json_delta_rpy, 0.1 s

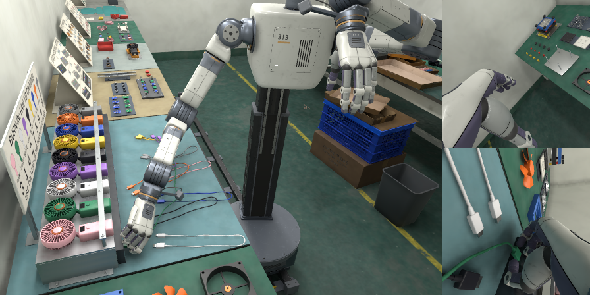R 610 -526 16, 17 -61 -77, 96 28 -1, 14, tips 17 26 106, 17 67 108, 7 43 74, -10 42 68, -21 39 59. L 607 -16 497, 0 0 -100, -100 0 0, 96, tips 15 12 123, 21 -106 124, 4 -106 125, -13 -107 122, -28 -104 102. Base. Camera 1285 -321 791, -84 6 -54, 4 100 5

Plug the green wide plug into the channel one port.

{"right": {"grip": 0.07}}
